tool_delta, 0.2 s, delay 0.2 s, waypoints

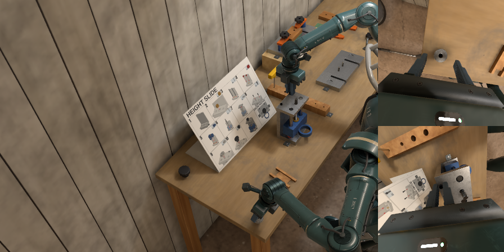R 224 1328 1407, 1 100 1, 71 0 -71, 12. L 43 1471 932, -24 95 20, 64 0 77, 66. Base. Camera 1531, -11 72 69, 99 15 0

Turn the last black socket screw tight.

R499500503500500396506 L501500500 B500500500
